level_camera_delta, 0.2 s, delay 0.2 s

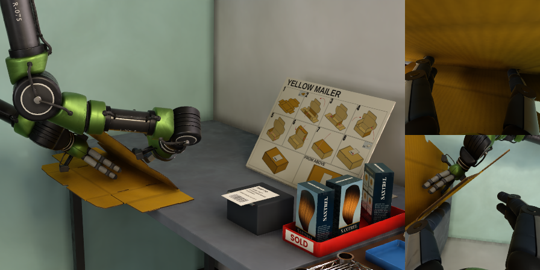R -184 436 1583, -71 0 70, -20 -96 -20, 86, tips 0 -51 146, 12 53 147, -12 53 147. L -274 579 1756, 77 59 24, -34 6 94, 126, tips 0 76 145, 12 -75 146, -12 -74 147. Base. Camera 1398, 0 27 96, 100 0 0

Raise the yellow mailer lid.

R527481519500500500503t500496499i500500500m500500500 L500508500501501502493t500494503i500508503 B500500500
